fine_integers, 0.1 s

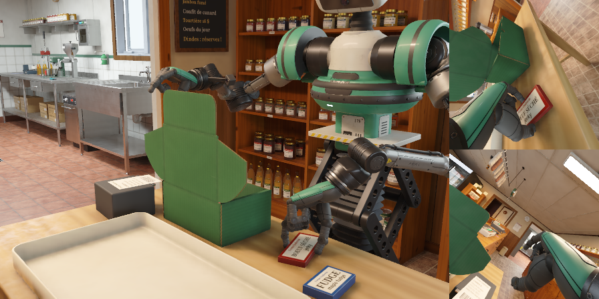R 548 -248 272, 75 10 -65, 64 9 76, 44, tips 15 6 124, 15 87 126, 6 43 74, -10 41 66, -21 39 59. L 521 221 15, 39 16 -91, -37 93 1, 33, tips 15 -13 124, 15 -78 125, 6 -45 63, -10 -41 57, -21 -41 52. Base. Camera 1178 751 403, -63 -74 -22, -76 65 0
54832,-24846,27156,16066,18380,8453,4355,1490,647,12432,1536,8654,12556,632,4350,7422,-978,4053,6562,-2149,3945,5943,52128,22063,1458,-5065,26692,1205,3318,1519,-1319,12423,1471,-7812,12526,611,-4462,6292,-1007,-4109,5711,-2136,-4097,5172,0,0,0

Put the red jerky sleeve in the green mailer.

54866,-24836,27139,16068,18384,8448,4384,1487,657,12434,1538,8660,12555,634,4335,7355,-983,4052,6575,-2127,3947,5949,52205,21846,2915,-5350,26789,1112,1798,1538,-2271,12335,1576,-6899,12443,611,-4435,6283,-1007,-4209,5611,-2136,-4197,5072,8,18,0
